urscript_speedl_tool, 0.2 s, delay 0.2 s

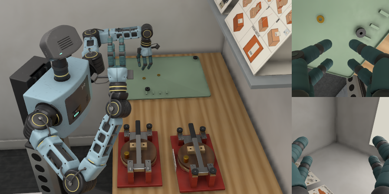R -101 602 1042, -3 -75 66, 3 -66 -75, 99, tips 19 -58 131, 19 58 131, -19 58 131, -19 -58 131. L -16 1145 1721, -8 99 -7, 46 -2 -89, 25, tips 19 21 131, 19 -21 131, -19 -21 131, -19 21 131. Base. Camera 1282, 0 63 78, 100 0 0

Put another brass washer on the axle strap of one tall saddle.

speedl(in_tool([0.000, 0.000, 0.000, 0.00, 0.00, 0.00]), a=5) # right
rq_move(28) # right
set_thumb([0.000, 0.000, 0.000]) # right
set_index([0.000, 0.000, 0.000]) # right
set_middle([0.000, 0.000, 0.000]) # right
set_ring([0.000, 0.000, 0.000]) # right
speedl(in_tool([0.023, -0.015, 0.135, -0.03, 0.00, -0.03]), a=5) # left
rq_move(196) # left
set_thumb([0.000, 0.000, 0.000]) # left
set_index([0.000, 0.000, 0.000]) # left
set_middle([0.000, 0.000, 0.000]) # left
set_ring([0.000, 0.000, 0.000]) # left
set_base([0.000, 0.000, 0.00])
